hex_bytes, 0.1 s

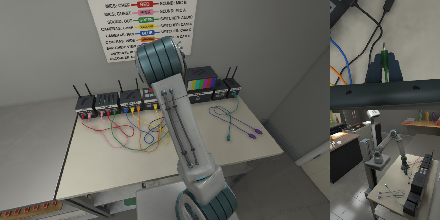R 79 672 562, 23 91 36, 84 0 -53, 10. Base. Camera 738, 0 74 67, 100 0 0

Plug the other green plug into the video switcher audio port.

7FA7D67CC8177FD7C8FF2800800800
